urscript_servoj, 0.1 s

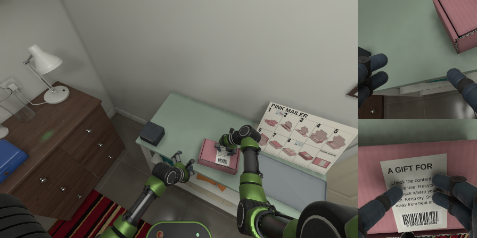R joints 13 8 80 38 -83 89, 533 -264 82, 3 -3 -100, -29 -96 2, 34, tips 0 -26 145, 12 25 147, -12 25 146. L joints -35 -13 103 24 -60 55, 456 -38 139, 74 -16 -66, -56 -69 -46, 69, tips 0 44 145, 12 -42 147, -12 -42 146. Torso joints 738. Base. Head 0 54. Camera 119 -15 987, 58 1 -82, 0 -100 -1
servoj([0.2241, 0.1325, 1.3925, 0.6708, -1.4562, 1.5616]) # right
rq_move(187) # right
set_thumb([0.000, -0.026, 0.145]) # right
set_index([0.012, 0.025, 0.147]) # right
set_middle([-0.012, 0.025, 0.146]) # right
servoj([-0.6038, -0.2323, 1.7971, 0.4167, -1.0428, 0.9551]) # left
rq_move(115) # left
set_thumb([0.000, 0.044, 0.145]) # left
set_index([0.012, -0.042, 0.147]) # left
set_middle([-0.012, -0.042, 0.146]) # left
set_torso([0.738])
set_base([0.000, 0.000, 0.0000])
set_head([-0.0005, 0.9486])

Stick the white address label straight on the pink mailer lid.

servoj([0.2227, 0.1303, 1.3925, 0.6708, -1.4538, 1.5622]) # right
set_thumb([0.000, -0.026, 0.146]) # right
set_middle([-0.012, 0.024, 0.146]) # right
servoj([-0.6040, -0.2301, 1.7944, 0.4145, -1.0417, 0.9557]) # left
rq_move(114) # left
set_thumb([0.000, 0.045, 0.145]) # left
set_index([0.012, -0.043, 0.147]) # left
set_middle([-0.012, -0.043, 0.146]) # left
set_base([0.000, 0.000, 0.0001])
